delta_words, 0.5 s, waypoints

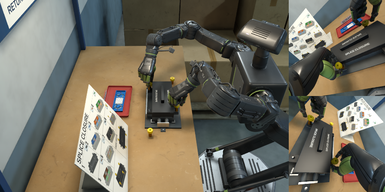R 5 902 1224, 0 100 0, -39 0 -92, 17, tips 15 24 124, 15 69 125, 7 43 74, -10 40 66, -22 39 60. L 132 903 1049, -1 100 1, 99 1 13, 17, tips 15 -25 124, 15 -69 125, 6 -43 74, -10 -41 65, -22 -39 59. Base. Camera 996, -2 63 78, 100 2 0

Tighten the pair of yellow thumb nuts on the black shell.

R right 1 down 1 ccw 54 open 1t500500500i500499500m500500500r500500500l500500500 L near 1 ccw 54 open 1t499500500i500500500m500500500r500501501l500500500 B500500500
